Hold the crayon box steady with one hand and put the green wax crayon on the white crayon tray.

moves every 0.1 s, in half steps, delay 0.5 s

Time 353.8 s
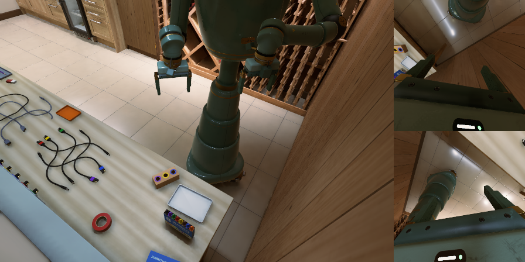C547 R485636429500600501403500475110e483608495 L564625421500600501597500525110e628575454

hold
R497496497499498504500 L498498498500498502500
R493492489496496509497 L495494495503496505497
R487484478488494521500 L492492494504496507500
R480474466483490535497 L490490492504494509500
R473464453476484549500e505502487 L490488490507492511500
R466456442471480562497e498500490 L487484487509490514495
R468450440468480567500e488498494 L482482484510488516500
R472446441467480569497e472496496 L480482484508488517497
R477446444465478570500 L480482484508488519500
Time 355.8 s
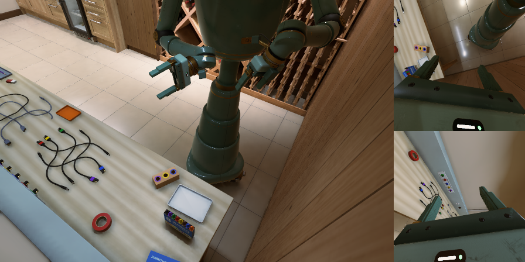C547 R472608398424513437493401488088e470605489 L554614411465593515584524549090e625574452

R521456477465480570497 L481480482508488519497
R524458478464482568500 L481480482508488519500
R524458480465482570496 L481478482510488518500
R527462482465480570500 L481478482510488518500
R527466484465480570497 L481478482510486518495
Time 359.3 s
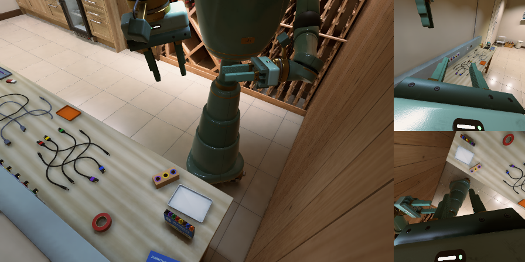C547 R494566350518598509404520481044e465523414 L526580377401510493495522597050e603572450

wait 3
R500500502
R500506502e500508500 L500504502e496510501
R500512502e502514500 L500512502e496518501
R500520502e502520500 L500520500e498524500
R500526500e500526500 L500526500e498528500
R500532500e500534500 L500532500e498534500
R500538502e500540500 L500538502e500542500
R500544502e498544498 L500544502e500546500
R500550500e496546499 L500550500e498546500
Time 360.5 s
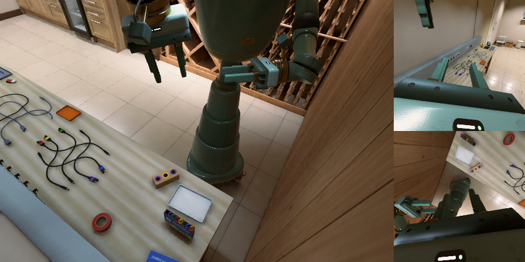C547 R494568350518598509404520481044e465524414 L526581377401510493495522597050e602573450

R500552502e496548499 L500552500e496548501
R500552502e496550499 L500552500e498550500
R500548502e498548498 L500548502e500550500
R500544502e498546498 L500544502e502550500
R500540500e498544498 L500542502e502550500
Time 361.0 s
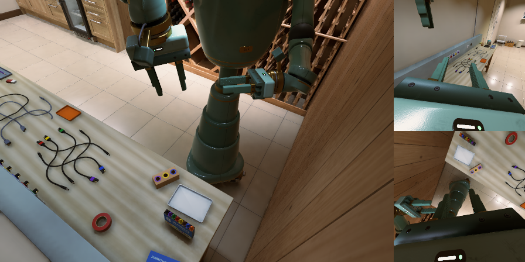C547 R494577350518598509404520481044e464533414 L526591377401510493495522597050e602583450

R500542500e498544498 L500542502e502550500
R500544502e498546498 L500544500e502548500
R500546502e496546499 L500544500e502548500
R500542502e497544497 L500542500e502548500
R500544500e497546497 L502544502502500500500e502552500
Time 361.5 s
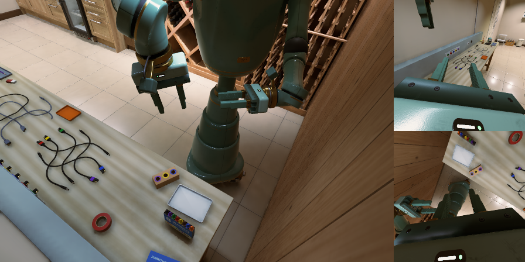C547 R494591350518598509404520481044e463546414 L526604377401510493495522597050e602596450

R500546500e497546497 L502546502e502552500
R500544502e495546497 L500546502e504552499
R500540502e495544497 L500540500e504550499
R500544502e495546497 L500542500e504552499
R500544502e495546497 L500544500e504552499
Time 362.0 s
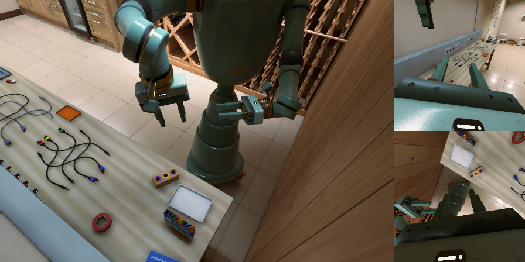C547 R494602350518598509404520481044e462558414 L526616377401510493495522597050e602609450

R500544500e495546495 L500546500e504552499
R500542500e495546495 L500544502e504554499
R500546502502498500500e495548495 L500544502e504554499
R500542502e495546495 L500540500e506552499
R500546500500500500500e493548495 L500546500e505554497
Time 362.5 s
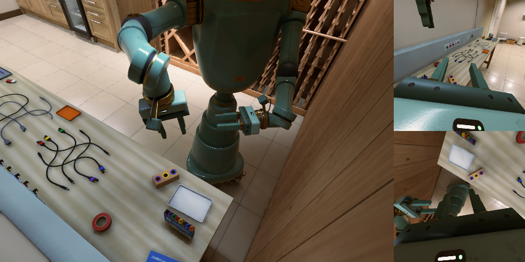C547 R494614350518598509404520481044e461570413 L526628377401510493495522598050e603623449

R500546500e491548496 L500544500e506554499
R500544502e491548496 L500544502e506554499
R500542502e493546495 L500542502e506554499
R500542502e493546495 L500544502e508554498
R500544502e493548495 L500544500e507554496
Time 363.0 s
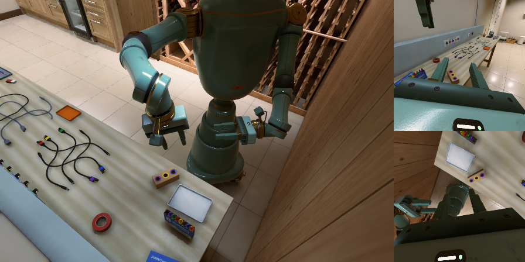C547 R494626350519598510404520480044e459583412 L526640377401510493495521598050e604637449

R500542500e493548495 L500542500e507554496
R500542500e493546495 L500542502e507554496
R498542502e493546495 L500542502e507554496
R500544502e490548494 L500544502e507554496
R500544502e492548494 L500544500e509554496
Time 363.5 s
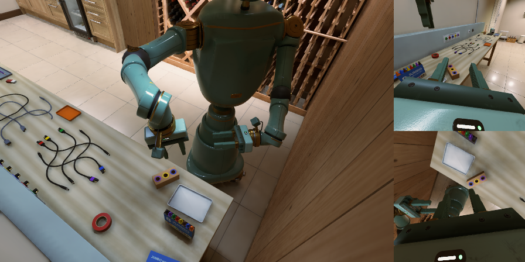C547 R494638350518598509404520481044e457595411 L526651377401510493495522598050e606651448

R500542502e492548494 L500542500e511554495
R500542502e492548494 L500542502e511554495
R500540502e492548494 L500540502e511554495
R500538502e492546494 L500538502e511552493
R500536502e492544494 L500534502e513552493
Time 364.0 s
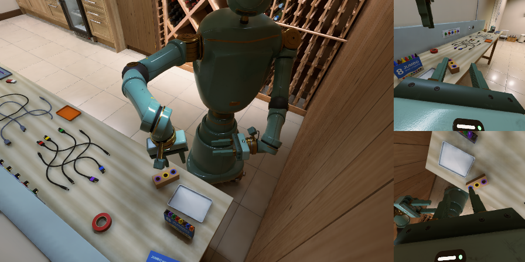C547 R494650349518598509404520481044e454608410 L526663377401510493495522598050e607665447

R498528500e492540494 L500528500e514548491
R498522502e495534495 L500522502e512538491
R500514502e495522497 L500514502e511522495
R500508502e498512498 L500508502498500500500e508510498
R501502504 Le504502499
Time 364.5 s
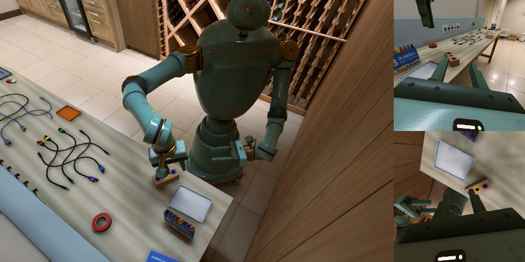C547 R494661350518598509404520481044e452620408 L526674377401510493495521598050e610679445

R500502502500500500500
hold
L500500502
hold
R500498502 L500498502
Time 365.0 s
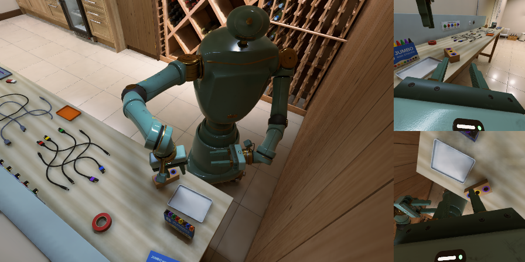C547 R494666350519598509404520481044e450628407 L526679377401510493495522597050e613687443

hold
Re498506498 Le503510495
Re497512497 Le506518492
R500498500e497516495 L500500500e510524490
Re497514495 L500496500e509524486
Re499516494 Le511530485
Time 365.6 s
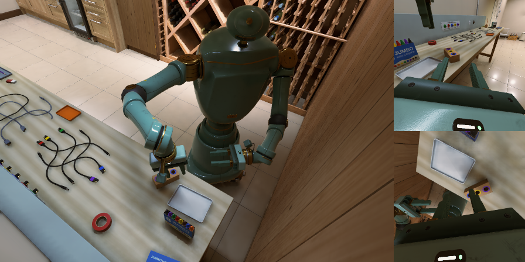C547 R494666350519598509404520481044e450628407 L526679377401510493495522597050e614687443

Re496520493 Le510532481
R500498502e498524492 Le512536479
Re498524490 Le511538477
R500498502e498524490 Le511536475
Re498524490 Le511534475
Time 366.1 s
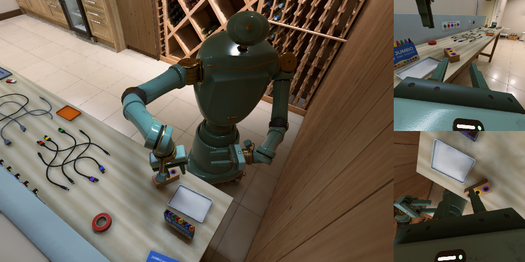C547 R494666350519598509404520481044e450631406 L526679377401510493495522597050e615692441

Re500524490 Le510534473
R500500502e500522490 Le510534473
Re500522492 Le508534472
Re500520492 Le506532474
Re502518491 Le507526476
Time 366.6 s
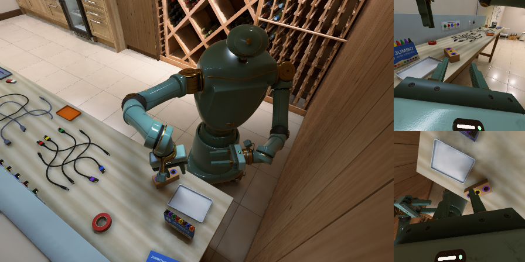C547 R494666350519598509404520481044e449636404 L526679377401510493495522597050e618701436

R500500502e501516494 L500500502e506522480
Re501514494 Le505520485
Re501510496 Le501516487
R500500500
hold
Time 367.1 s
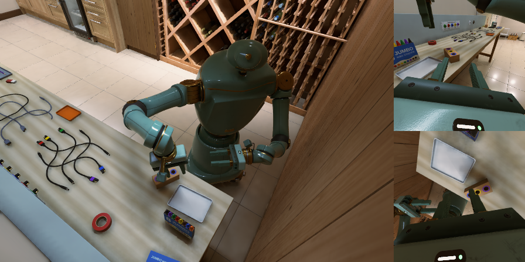C547 R494666350518598509404520481044e449642401 L526679377401510493495522597050e621710428

hold
hold
R500502500 L500502498
R501502494498494500500 L503502493502500500500
R501502485496488501500 L507502486505502497500
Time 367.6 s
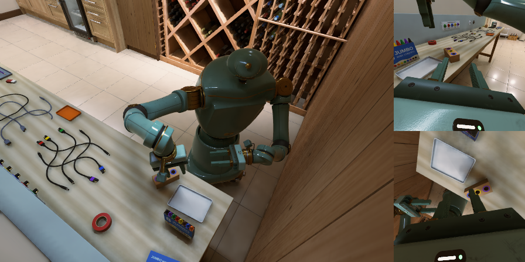C547 R494666350518598509404520481044e450645400 L526680377401510493495522597050e621714424

R500504475497480503500 L511506475509504494500
R500506465495474505500 L513508466509504494500
R501506459493468506500 L514510462511506493500
R500504457491466506500 L517510457514506491500
R500504455491466506500 L516510455514506491500
